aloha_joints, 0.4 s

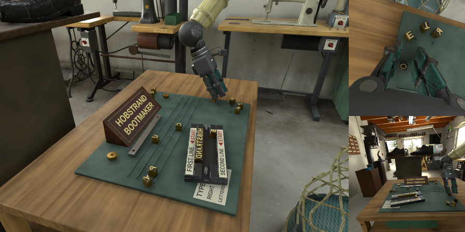R joints 118 26 40 102 -40 -69 49, 631 -113 58, -50 6 -87, 11 99 0, 29. Torso joints 499. Base. Camera 585 729 432, 22 -84 -50, -97 -25 0
[2.053, 0.460, 0.706, 1.778, -0.690, -1.208, 0.857, 0.26, 0.499, 0.000, 0.000, 0.000]

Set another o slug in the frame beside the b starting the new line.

[2.046, 0.456, 0.701, 1.775, -0.693, -1.199, 0.854, 0.26, 0.499, 0.000, 0.000, 0.000]
